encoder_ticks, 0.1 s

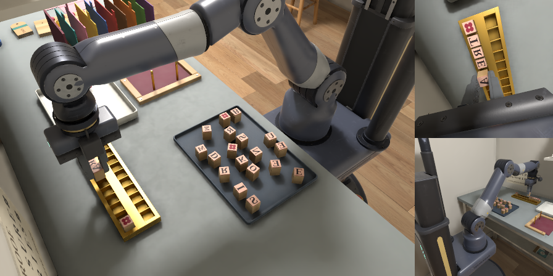R joints 3 47 42 0 91 87, 643 -28 863, 1 1 -100, -100 1 -1, 19. Torso joints 284. Base. Camera 706 423 1390, -39 -55 -74, -82 58 0
2082,2580,2527,2052,3081,3043,19,284,0,0,2048

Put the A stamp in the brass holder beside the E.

2081,2581,2534,2052,3074,3044,15,284,0,0,2048
